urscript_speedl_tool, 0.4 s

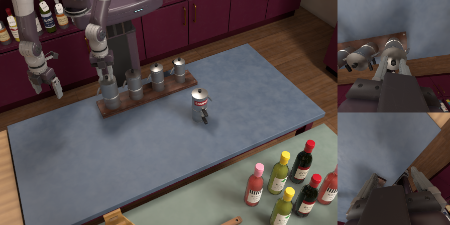R -549 940 1029, 0 100 0, -94 0 34, 94. L -326 960 1141, 0 100 0, -100 0 -9, 34. Base. Camera 1972, -4 73 69, 100 5 0

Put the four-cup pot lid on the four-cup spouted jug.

speedl(in_tool([0.000, 0.000, 0.000, 0.00, 0.00, 0.00]), a=5) # right
rq_move(0) # right
speedl(in_tool([0.017, -0.006, -0.104, 0.00, 0.00, 0.00]), a=5) # left
rq_move(163) # left
set_base([0.000, 0.000, 0.000])
